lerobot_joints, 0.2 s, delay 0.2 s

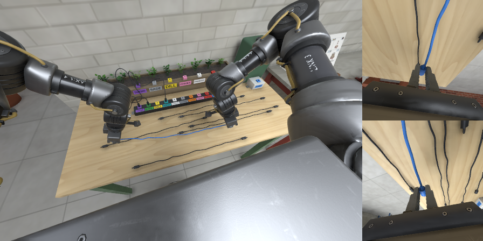R joints 104 31 -137 130 -76 -8 -76, 366 -377 87, -8 -42 -91, 98 -17 -1, 15. L joints 104 4 -131 111 -73 0 -88, 461 208 89, 8 42 -90, -98 17 -1, 15. Torso joints 748. Base. Camera 118 -23 632, 53 -17 -83, -31 -95 0
{"right_j1.pos": 104.2, "right_j2.pos": 31.0, "right_j3.pos": -136.9, "right_j4.pos": 129.8, "right_j5.pos": -76.1, "right_j6.pos": -8.3, "right_j7.pos": -76.4, "right_grip.pos": 14, "left_j1.pos": 103.7, "left_j2.pos": 4.0, "left_j3.pos": -131.1, "left_j4.pos": 111.1, "left_j5.pos": -73.3, "left_j6.pos": 0.2, "left_j7.pos": -87.9, "left_grip.pos": 14, "t1.pos": 748.2, "forward.pos": 0.0, "left.pos": 0.0, "turn_left.pos": 0.0}

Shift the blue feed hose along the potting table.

{"right_j1.pos": 97.3, "right_j2.pos": 36.7, "right_j3.pos": -140.2, "right_j4.pos": 122.1, "right_j5.pos": -72.5, "right_j6.pos": -20.0, "right_j7.pos": -92.6, "right_grip.pos": 0, "left_j1.pos": 96.1, "left_j2.pos": -2.3, "left_j3.pos": -132.3, "left_j4.pos": 111.4, "left_j5.pos": -71.8, "left_j6.pos": -1.6, "left_j7.pos": -72.9, "left_grip.pos": 0, "t1.pos": 748.3, "forward.pos": 0.0, "left.pos": 0.0, "turn_left.pos": 0.0}
